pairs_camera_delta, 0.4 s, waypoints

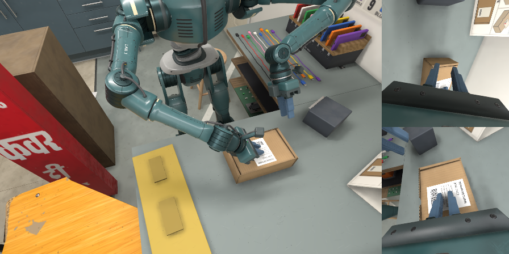R 235 79 710, 74 22 64, 27 77 -58, 13. L 342 -48 725, 29 91 28, 17 24 -95, 30. Base. Camera 724, -7 -58 -81

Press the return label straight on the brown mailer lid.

R: position x=-10 y=-31 z=+14 rotation rx=+0.1 ry=-0.3 rz=+0.1 grip=-1 | L: position x=+0 y=+1 z=+0 rotation rx=+0.1 ry=+0.0 rz=-0.1 | base forward=+0 left=+0 turn_left=+0.0
